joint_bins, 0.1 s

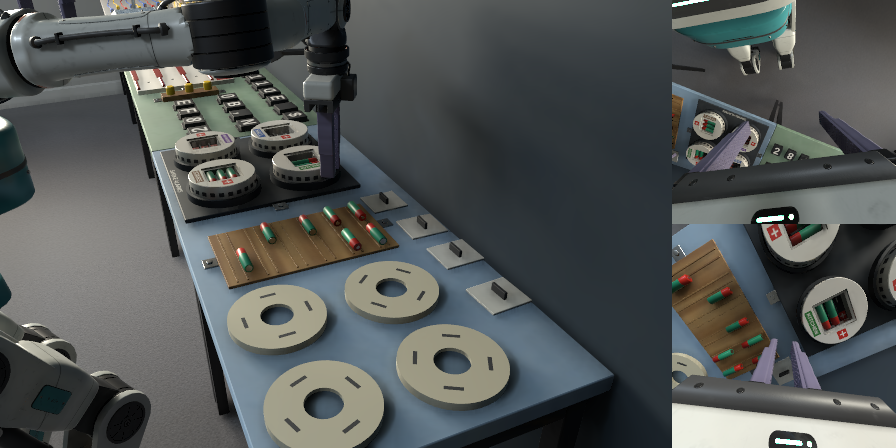R joints 106 66 -111 88 -83 84 -92, 479 -426 64, 1 0 -100, 92 40 1, 26. L joints 125 30 -86 109 -53 100 -97, 327 89 285, 0 0 -100, 0 100 0, 128. Torso joints 303. Base. Camera -248 -979 483, 69 52 -51, 59 -81 -2

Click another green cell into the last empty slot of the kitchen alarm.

128 133 128 128 127 128 138 52 128 128 128 128 128 128 128 255 128 128 128 128
